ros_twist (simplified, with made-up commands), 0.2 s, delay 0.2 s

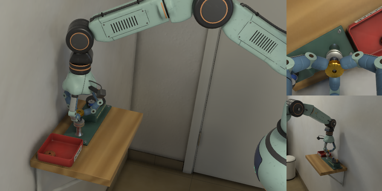R 588 218 74, 0 0 -100, 82 58 0, 21, tips 0 -19 131, 17 8 131, -15 10 131. Camera 141 1182 780, 22 -83 -51, -95 -31 9

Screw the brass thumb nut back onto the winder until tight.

twist: {linear: {x: -0.002, y: 0.000, z: 0.000}, angular: {x: 0.00, y: 0.01, z: -2.02}}
gripper: {position: 0.007}
thumb: {thumb_x: 0.000, thumb_y: 0.000, thumb_z: 0.000}
index: {index_x: 0.000, index_y: 0.000, index_z: 0.000}
middle: {middle_x: 0.000, middle_y: 0.000, middle_z: 0.000}
